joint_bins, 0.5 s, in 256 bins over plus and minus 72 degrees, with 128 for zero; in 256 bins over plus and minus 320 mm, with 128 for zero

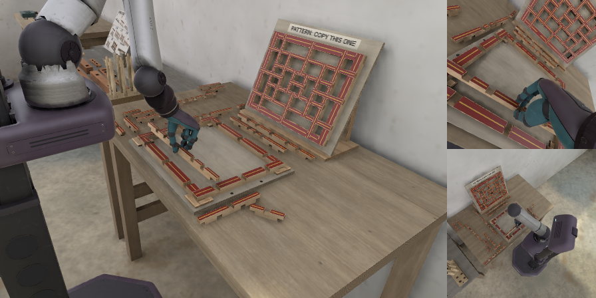R joints -30 52 -32 143 -26 -43 39, 345 3 879, -14 0 -99, 99 1 -14, 9, tips 15 32 125, 23 56 126, 6 56 125, -10 43 56, -22 42 50. Torso joints 782. Base. Camera -53 -769 1377, 50 70 -50, 82 -57 3

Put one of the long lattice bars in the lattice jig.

127 130 127 128 128 127 129 1 128 128 128 128 128 128 128 128 128 128 128 128 128 128 128 128 128 128 128
